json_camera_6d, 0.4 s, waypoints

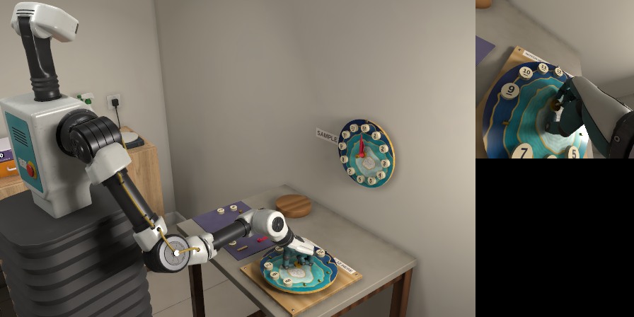R 190 339 1418, 3 91 41, 94 -16 29, 18, tips 17 24 106, 17 70 108, 6 43 74, -10 40 66, -21 39 60. Base. Camera 1729, -4 -91 -41
{"arm": {"position": [0.190, 0.339, 1.418], "rotation": [-0.333, -0.378, 0.864, 0.942, -0.163, 0.292], "gripper": 0.018, "thumb": [0.017, 0.024, 0.106], "index": [0.017, 0.070, 0.108], "middle": [0.006, 0.043, 0.074], "ring": [-0.010, 0.040, 0.066], "little": [-0.021, 0.039, 0.060]}, "base": [0.000, 0.000, 0.000]}

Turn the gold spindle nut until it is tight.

{"arm": {"position": [0.192, 0.341, 1.419], "rotation": [-0.333, -0.378, 0.864, 0.942, -0.163, 0.292], "gripper": 0.014, "thumb": [0.018, 0.028, 0.106], "index": [0.018, 0.065, 0.108], "middle": [0.006, 0.043, 0.074], "ring": [-0.010, 0.041, 0.065], "little": [-0.022, 0.040, 0.059]}, "base": [0.000, 0.000, 0.000]}
